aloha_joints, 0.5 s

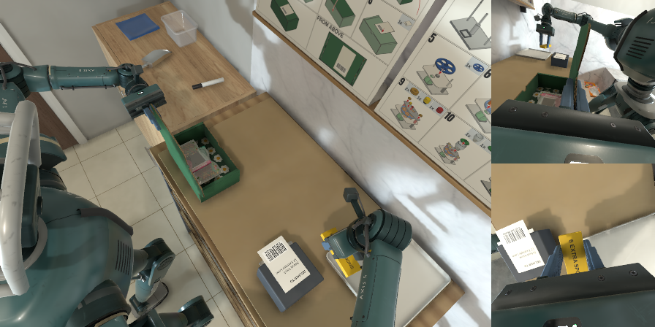R joints 106 53 -105 83 -69 80 -50, 527 -288 128, 4 24 -97, 98 -22 -1, 39. L joints 63 83 -77 104 -7 73 -104, 364 240 178, -8 -99 -8, -100 9 -4, 2. Torso joints 357. Base. Camera 215 -308 815, 35 40 -85, 78 -63 2
[1.096, 1.452, -1.337, 1.819, -0.130, 1.274, -1.814, 0.02, 1.848, 0.924, -1.834, 1.448, -1.206, 1.401, -0.868, 0.36, 0.357, 0.000, 0.000, 0.000]

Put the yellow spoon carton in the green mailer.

[1.095, 1.452, -1.338, 1.818, -0.130, 1.274, -1.817, 0.00, 1.852, 0.748, -1.817, 1.599, -1.213, 1.322, -0.591, 0.34, 0.358, 0.000, 0.000, 0.000]
